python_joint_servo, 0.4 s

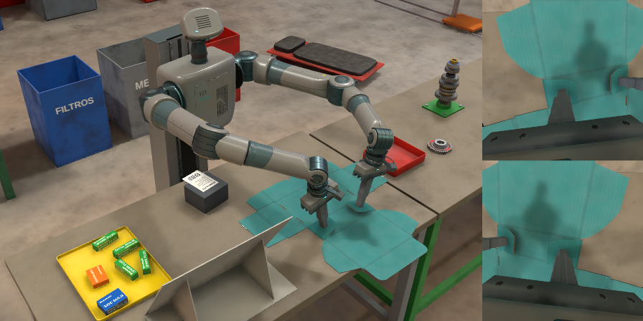R joints 103 17 -118 66 -59 64 -132, 754 -73 25, 3 22 -97, -13 -96 -23, 0. L joints 91 17 -93 53 103 -82 27, 779 106 25, -3 -22 -98, -13 -97 22, 0. Torso joints 570. Base. Camera 1545 -1245 1266, -58 57 -57, 71 71 -1
right.servo_j([1.794, 0.289, -2.055, 1.154, -1.037, 1.110, -2.303])
right.gripper.move(0.000)
left.servo_j([1.586, 0.297, -1.622, 0.926, 1.805, -1.435, 0.477])
left.gripper.move(0.000)
torso.move(0.570)
base.move(0.000, 0.000, 0.000)

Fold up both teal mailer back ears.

right.servo_j([1.878, 0.343, -2.080, 1.191, -1.047, 1.222, -2.312])
left.servo_j([1.668, 0.328, -1.669, 0.902, 1.796, -1.520, 0.433])
